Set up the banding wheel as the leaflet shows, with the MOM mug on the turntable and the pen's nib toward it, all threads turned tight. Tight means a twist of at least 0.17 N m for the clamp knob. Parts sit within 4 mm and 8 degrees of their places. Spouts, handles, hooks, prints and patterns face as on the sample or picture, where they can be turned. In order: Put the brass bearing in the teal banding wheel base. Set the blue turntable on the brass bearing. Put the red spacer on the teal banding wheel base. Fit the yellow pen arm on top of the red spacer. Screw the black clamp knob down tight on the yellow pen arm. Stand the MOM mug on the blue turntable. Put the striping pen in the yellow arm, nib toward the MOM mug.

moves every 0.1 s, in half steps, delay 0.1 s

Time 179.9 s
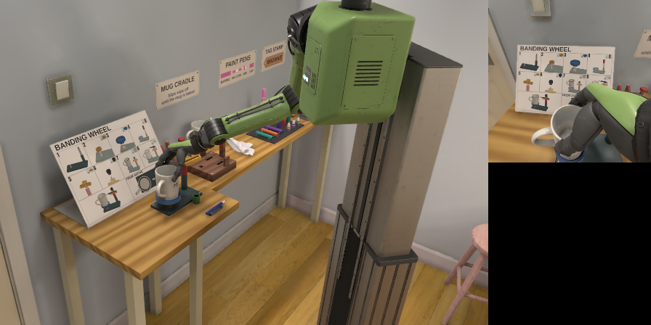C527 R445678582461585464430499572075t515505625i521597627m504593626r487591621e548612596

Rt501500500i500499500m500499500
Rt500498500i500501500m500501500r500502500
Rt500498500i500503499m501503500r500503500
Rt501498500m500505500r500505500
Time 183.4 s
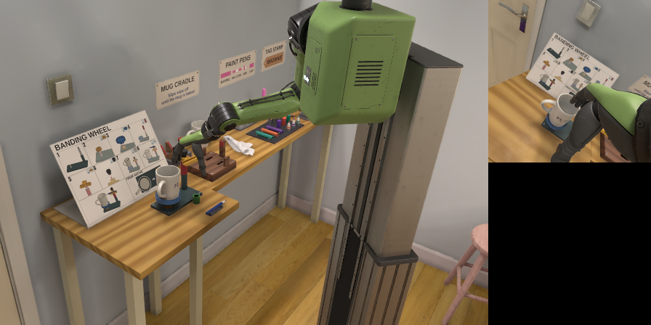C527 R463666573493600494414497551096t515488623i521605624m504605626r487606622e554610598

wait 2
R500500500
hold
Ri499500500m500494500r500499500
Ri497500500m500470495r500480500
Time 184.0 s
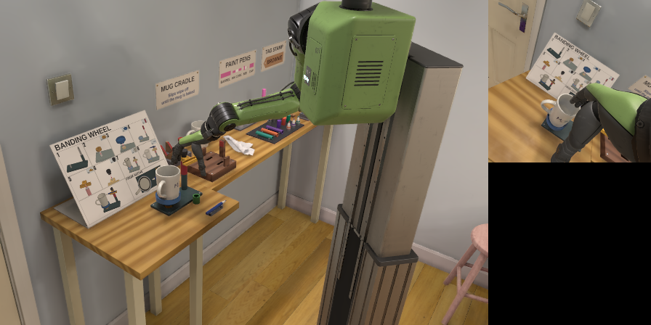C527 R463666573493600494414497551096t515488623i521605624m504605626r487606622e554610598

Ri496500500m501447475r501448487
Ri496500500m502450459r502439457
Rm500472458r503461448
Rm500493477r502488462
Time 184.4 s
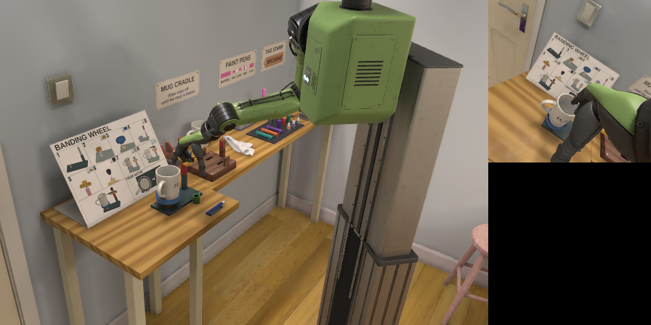C527 R463666573493600494414497551073t515488623i517605624m505547592r489544592e554610598

Ri499501500m501497492r501499488
Rm501499496r500500495
hold
B500500499
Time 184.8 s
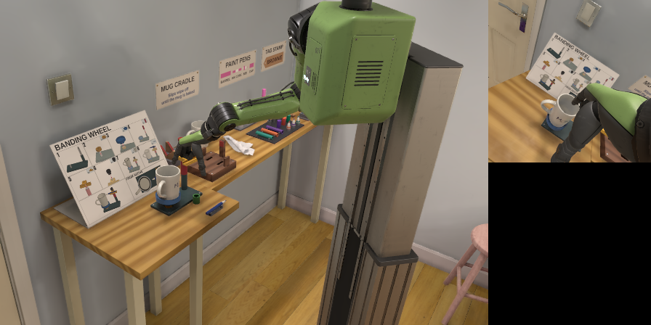C527 R463666573493600494414497551071t515488623i515604624m506543576r490540567e554610598

B500500490
B501500474
R503500501 B501500456
B500500444
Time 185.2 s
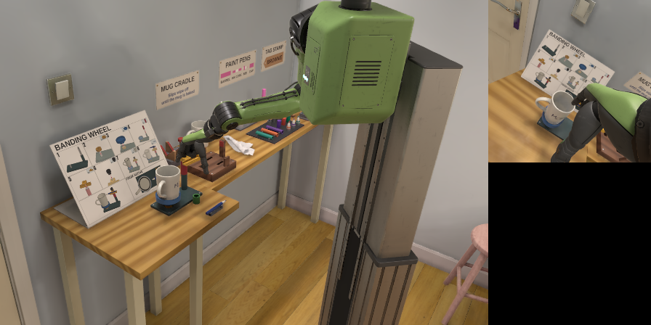C527 R467666578493600495417497556071t515488623i515604624m506543575r490540566e557610598

B500500437
R503500501 B500500436
B499500443
B499500456
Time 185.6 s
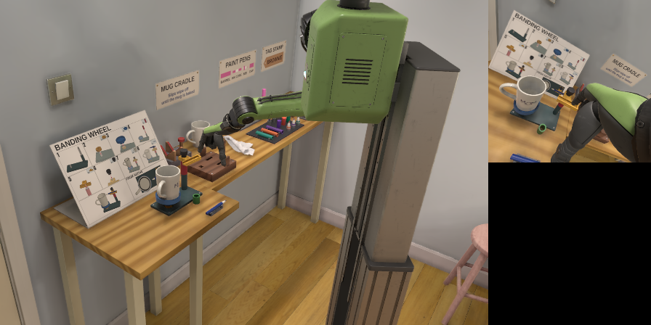C527 R482666596492600496428497570071t515488623i515604624m506543575r490540566e573610599

R497498499 B499500471
hold
R495500497
R497500497
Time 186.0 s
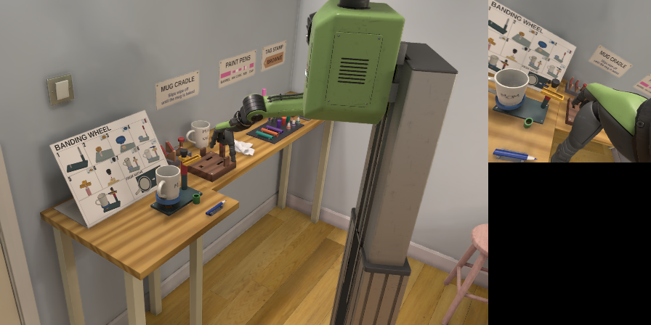C527 R489666602491600497433497574071t515488623i515604624m506543575r490540566e582610599

hold
hold
hold
hold
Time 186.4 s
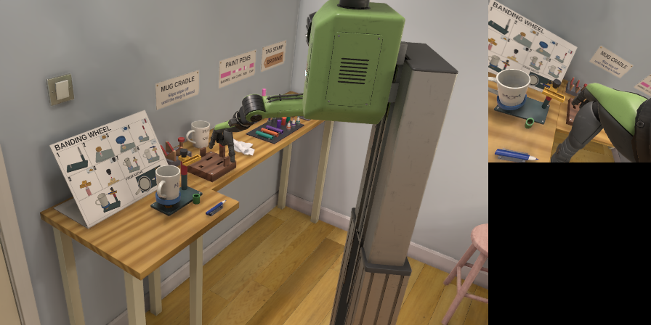C527 R488666601492600497433497574071t515488623i515604624m506543575r490540566e582610598

hold
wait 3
R500506500e500506500
R500520500e500520500
R499534498e500534500
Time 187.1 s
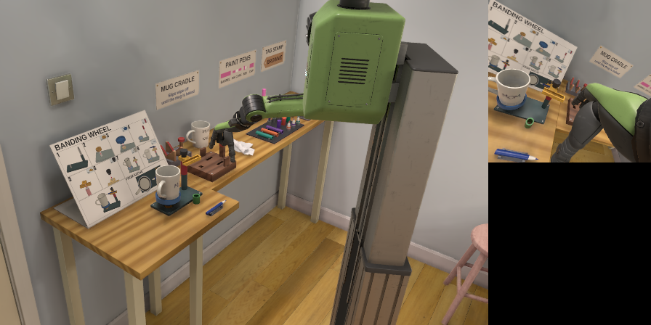C527 R488667601492600497433497574071t515488623i515604624m506543575r490540566e582610598

R499536498e500538500
R499526498e500528500
hold
hold
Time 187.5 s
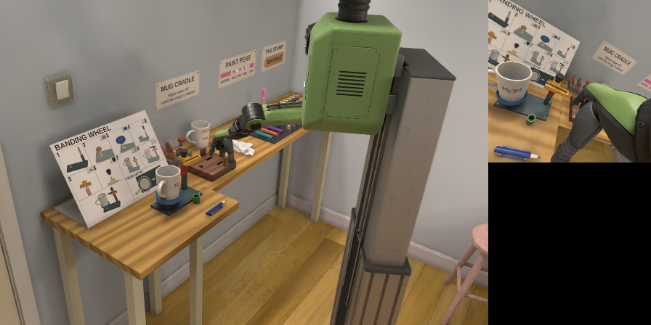C527 R488673601492600497433497574071t515488623i515604624m506543575r490540566e582617598

R500500500
hold
hold
hold
hold
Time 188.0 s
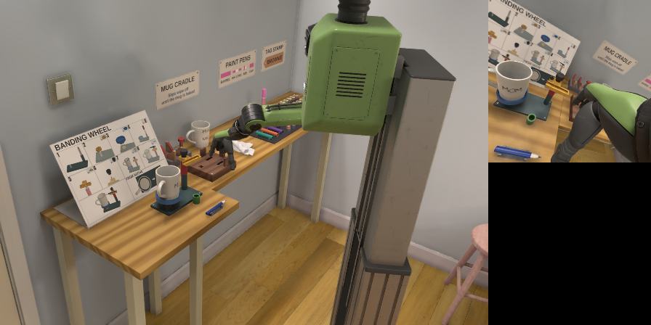C527 R488674601492600497433497574071t515488623i515604624m506543575r490540566e582617598

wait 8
R501522491501496496500t500506501i500498501
R502548482501490489500t500515501i500489501
R503572472499482485500t500515501i500488501
R503584465501478483500t500512500i500488500
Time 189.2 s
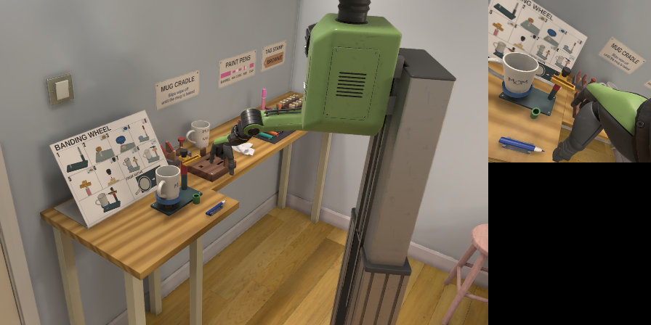C527 R489680599497600496429501571056t515499625i515596626m506543575r490540566e582621594

R502576463499480484500t500512500i500489500
R502556468498484488500t500513500i500489500
R502530480t500512500i500489500
R500510494499496498500t500510500i500489500
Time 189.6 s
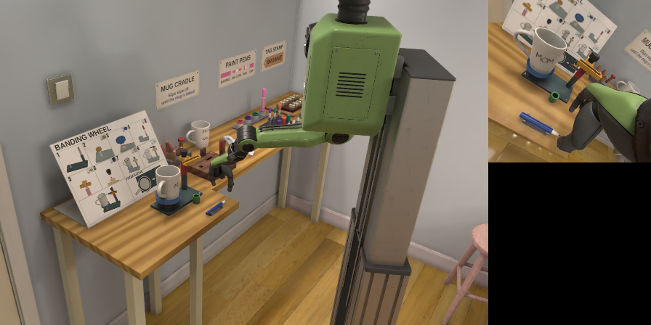C527 R490695592508600496421509561033t515514625i515581626m506543575r490540566e579629582

Rt500509500i500488500
Rt500508500i500494500
Rt500503500i500494500
Rt500499500i500498500
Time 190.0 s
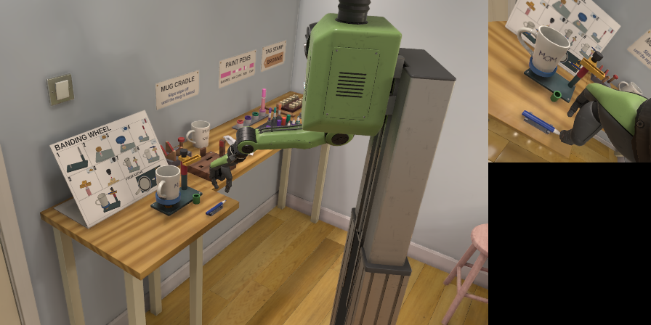C527 R490695591508600496420509560017t515525625i516570626m506543574r490540566e578630581

Rt500505499i500492499m500500499
R503498501t500502500i499499500m500501500
Rt500507499i500494499m500500499
Rt500499500i500502500m500500501
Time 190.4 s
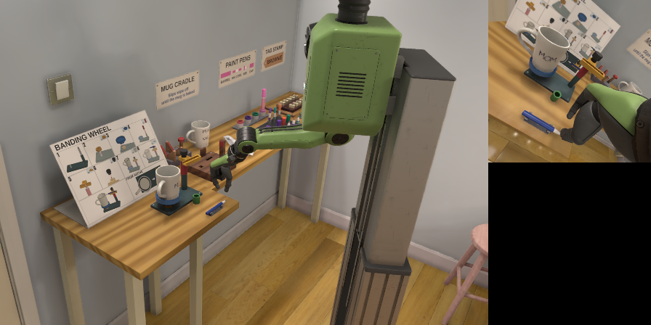C527 R490695592508600496420509560012t515528624i515565625m507543574r490540566e578630581

Ri500502500
hold
R499510498
R501532497497498499500
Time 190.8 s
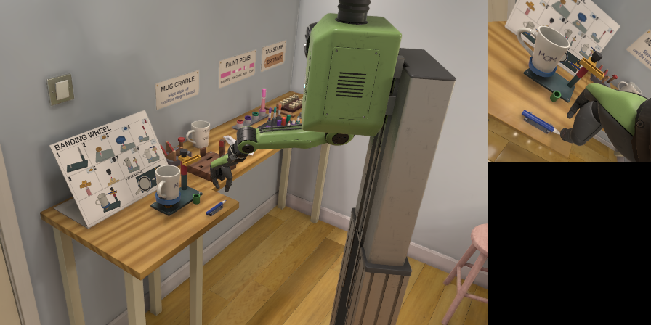C527 R490695592508600496420509560013t515527624i515566625m507543575r490540566e579629581

R503546495
R503550495497496499500
R503544497
R504536499498498501500
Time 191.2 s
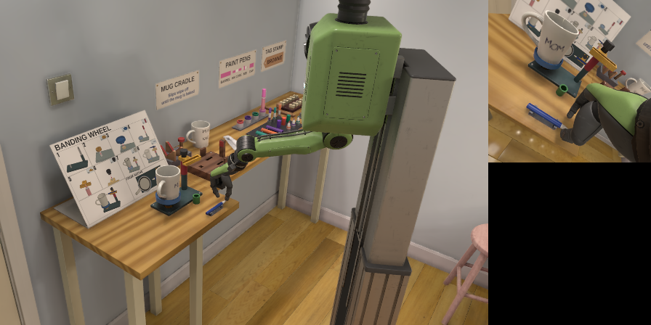C527 R491705591510599494419511558013t515527624i515566625m507543575r490540566e577631577

R504524499
hold
hold
hold
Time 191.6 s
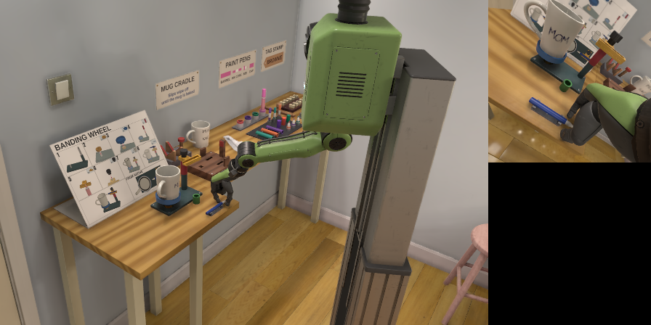C527 R491709590509599493419511557013t515527624i515566625m507543575r490540566e576632576

Rt500505500i500495500
hold
Rt500505500i500495500
Rt500504500i501495500
Rt500504500i501495500
